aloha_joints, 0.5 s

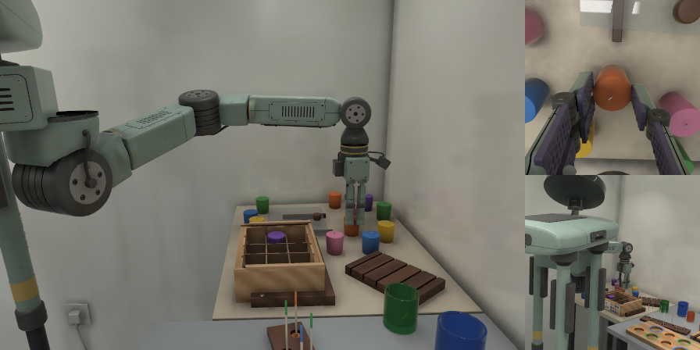R joints -42 102 95 79 77 87 -14, 822 28 55, 0 0 -100, 38 93 0, 37. Torso joints 617. Base. Camera 301 -653 386, 37 89 -26, 92 -40 -4
[-0.737, 1.785, 1.663, 1.375, 1.338, 1.525, -0.238, 0.31, 0.617, 0.000, 0.000, 0.000]

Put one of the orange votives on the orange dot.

[-0.734, 1.858, 1.609, 1.344, 1.282, 1.599, -0.228, 0.26, 0.617, 0.000, 0.000, 0.000]
